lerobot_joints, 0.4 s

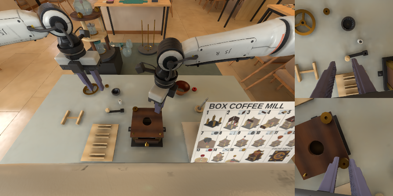R joints 102 23 -105 111 -83 76 -154, 379 -54 133, 0 0 -100, 87 -50 0, 24. L joints 103 49 -101 103 -82 87 -128, 461 234 178, 0 0 -100, -1 -100 0, 38. Torso joints 399. Base. Head 0 54. Camera 143 0 538, 58 0 -81, 0 -100 0
{"right_j1.pos": 101.7, "right_j2.pos": 23.2, "right_j3.pos": -104.9, "right_j4.pos": 111.0, "right_j5.pos": -83.3, "right_j6.pos": 76.5, "right_j7.pos": -154.3, "right_grip.pos": 19, "left_j1.pos": 102.9, "left_j2.pos": 48.8, "left_j3.pos": -100.7, "left_j4.pos": 102.8, "left_j5.pos": -82.0, "left_j6.pos": 87.2, "left_j7.pos": -127.6, "left_grip.pos": 30, "t1.pos": 399.0, "forward.pos": 0.0, "left.pos": 0.0, "turn_left.pos": 0.0, "pan.pos": -0.1, "tilt.pos": 54.4}

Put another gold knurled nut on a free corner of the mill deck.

{"right_j1.pos": 101.0, "right_j2.pos": 23.2, "right_j3.pos": -105.4, "right_j4.pos": 111.0, "right_j5.pos": -84.2, "right_j6.pos": 75.8, "right_j7.pos": -154.2, "right_grip.pos": 0, "left_j1.pos": 102.9, "left_j2.pos": 48.7, "left_j3.pos": -100.7, "left_j4.pos": 102.7, "left_j5.pos": -81.9, "left_j6.pos": 87.2, "left_j7.pos": -127.6, "left_grip.pos": 30, "t1.pos": 399.0, "forward.pos": -0.3, "left.pos": 0.0, "turn_left.pos": 0.0, "pan.pos": -0.1, "tilt.pos": 54.3}
